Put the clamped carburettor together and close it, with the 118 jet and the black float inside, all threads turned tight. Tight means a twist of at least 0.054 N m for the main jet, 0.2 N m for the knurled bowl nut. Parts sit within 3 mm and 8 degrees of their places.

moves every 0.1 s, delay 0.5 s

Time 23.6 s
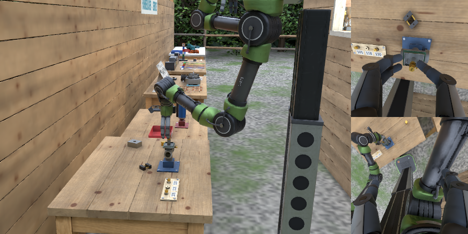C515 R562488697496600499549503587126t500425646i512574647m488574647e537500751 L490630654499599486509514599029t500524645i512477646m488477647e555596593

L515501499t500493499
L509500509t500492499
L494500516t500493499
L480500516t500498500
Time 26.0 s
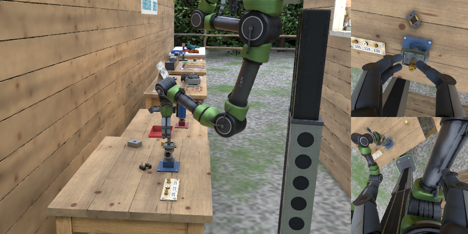C515 R562488698496600499549503587126t500425646i512574647m488574647e537500751 L491630653500599485500515599029t500523645i512477646m488477647e556597592

L516501498t500493499
L509500509t500492499
L494500516t500493499
L480500516t500498500
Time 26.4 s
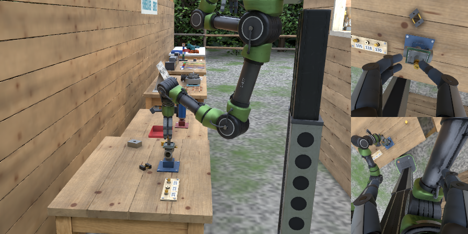C515 R562488697496600499549503587126t500425646i512574647m488574647e537500751 L494629651499599486500514599035t500529646i512477646m488477647e559598589

L474499504t500501500
L477499491t500502500
L491499485
L505499487
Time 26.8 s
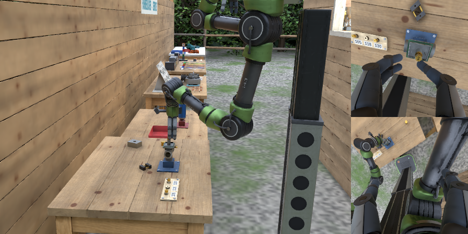C515 R563488697496600499549503587126t500425646i512574647m488574647e537500751 L498630652500599486500514599029t500523646i512477646m488477647e561598588

L515499492
L519499495
L520500494
L519500491
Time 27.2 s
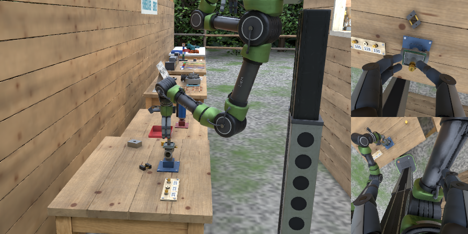C515 R562488698496600499549503587126t500425646i512574647m488574647e537500751 L490630653500599485500515599029t500523645i512477646m488477647e556597592

L516501498t500493499
L510500509t500492498
L497502516t500493498
L486503517t500498500
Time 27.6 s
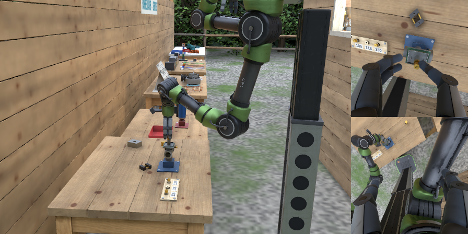C515 R562488697496600499549503587126t500425646i512574647m488574647e537500751 L494629651499599486500514599035t500529646i512477646m488477647e559598589

L485503513t500501501
Lt500502501
L497500502
Lt500501500
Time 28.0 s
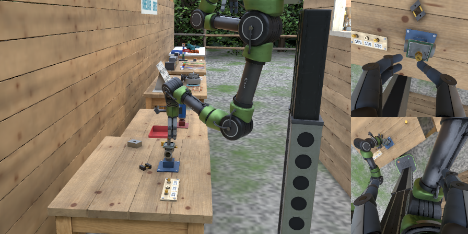C515 R563488697496600499549503587126t500425646i512574647m488574647e537500751 L498630652500599486500514599029t500523645i512477646m488477647e561598588

hold
L501499498
hold
L499499498
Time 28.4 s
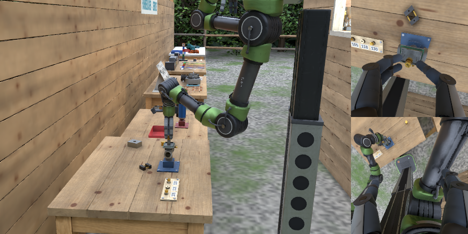C515 R562488697496600499549503587126t500425646i512574647m488574647e537500751 L494631656500599485500515599029t500523646i512477646m488477647e557597592

L491498491
L485496483501500500500
L491496482
L503497486
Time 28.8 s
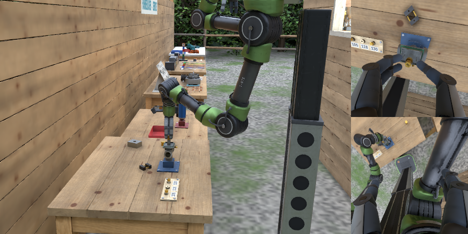C515 R563488697496600499549503587126t500425646i512574647m488574647e537500751 L494631656500599486500514599029t500524646i512477646m488477647e557597592

L513499492
L518499496
L519500494
L519500491t500496499
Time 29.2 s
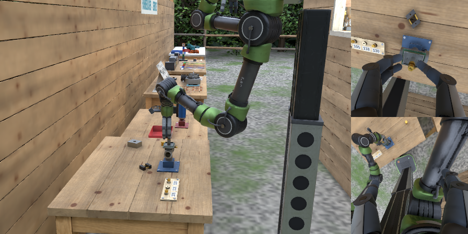C515 R563488697496600499549503587126t500425646i512574647m488574647e537500751 L491630653500599486501514599030t500524646i512477646m488477647e556597592

L516500498t500494499
L510500509t500492498
L494500516t500493498
L479500516t500498500
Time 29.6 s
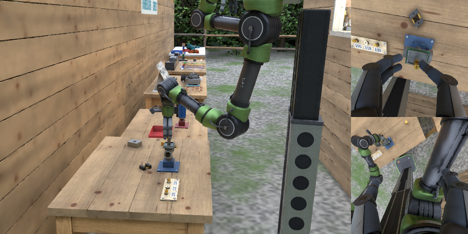C515 R562488697496600499549503587126t500425646i512574647m488574647e537500751 L494630651499599487500513599035t500529646i512477646m488477647e559598589

L473500504t500501501
L477500491t500502501
L491499485
L506499487
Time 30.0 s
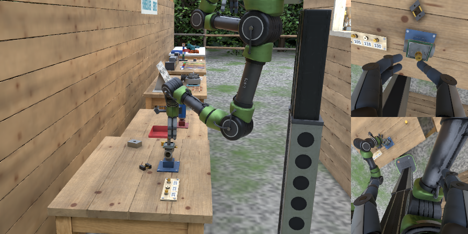C515 R563488697496600499549503587126t500425646i512574647m488574647e537500751 L498630653500599486500514599028t500522645i512477646m488477647e560598589

L516499492
L519499495
L519500494
L518500491
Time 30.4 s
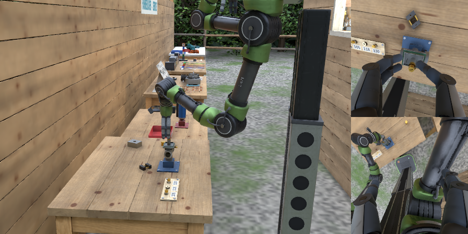C515 R562489698496600499549503587126t500425646i512574647m488574647e537500751 L490630653500599486501514599029t500523646i512477646m488477647e556597592

L516500499t500493498
L510500509t500492498
L495500516t500493498
L480500515t500498500
